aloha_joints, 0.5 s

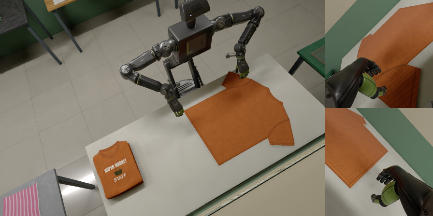R joints 69 88 -87 130 -127 47 -138, 387 -319 123, -1 -1 -100, 97 23 -1, 44, tips 15 17 125, 21 77 125, 4 77 125, -12 78 122, -27 80 109. L joints 48 83 -78 142 28 -56 68, 337 260 93, 0 -1 -100, -99 15 -1, 45, tips 15 -17 124, 21 -77 126, 4 -77 125, -12 -78 122, -27 -80 109. Torso joints 443. Base. Camera 992 -582 1479, -45 11 -89, 45 89 -12
[0.846, 1.457, -1.367, 2.478, 0.493, -0.978, 1.180, 0.46, 0.015, -0.017, 0.124, 0.021, -0.077, 0.126, 0.004, -0.077, 0.125, -0.012, -0.078, 0.122, -0.027, -0.080, 0.109, 1.205, 1.538, -1.519, 2.263, -2.208, 0.815, -2.411, 0.46, 0.015, 0.017, 0.125, 0.021, 0.077, 0.125, 0.004, 0.077, 0.125, -0.012, 0.078, 0.122, -0.027, 0.080, 0.109, 0.443, 0.000, 0.000, 0.000]

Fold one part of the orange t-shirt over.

[0.712, 1.477, -1.449, 2.509, 0.244, -0.934, 1.313, 0.47, 0.015, -0.017, 0.125, 0.021, -0.077, 0.126, 0.004, -0.077, 0.125, -0.012, -0.077, 0.122, -0.027, -0.080, 0.109, 1.192, 1.373, -1.677, 2.222, -2.365, 0.707, -2.407, 0.46, 0.015, 0.017, 0.124, 0.021, 0.077, 0.125, 0.004, 0.076, 0.125, -0.012, 0.078, 0.122, -0.027, 0.080, 0.109, 0.444, 0.000, 0.000, 0.000]
